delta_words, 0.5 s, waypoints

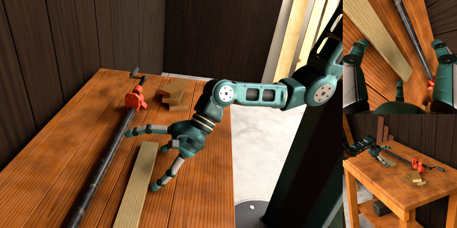R -26 486 539, -76 64 10, -21 -38 90, 148, tips 0 -84 153, 73 42 153, -73 42 152. Camera 532, 3 55 84, 100 -6 0

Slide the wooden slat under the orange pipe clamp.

R left 16 up 2m500500500
